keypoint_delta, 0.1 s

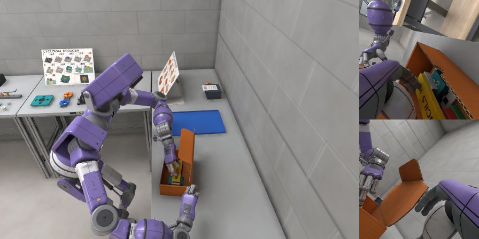R 63 960 651, 35 56 75, 7 -82 57, 51, tips 15 13 125, 23 79 126, 6 80 125, -10 40 66. L -10 1022 862, 49 86 -12, 13 6 99, 70, tips 13 -5 124, 22 -89 126, 7 -90 125, -10 -41 65. Base. Camera 1093, 0 62 78, 100 0 0

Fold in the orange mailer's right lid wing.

R469501514507504493513496497t500500500i500501499m500500500r500500500 L500505500500500507499502498t502500500i502500500m500500500r500500500
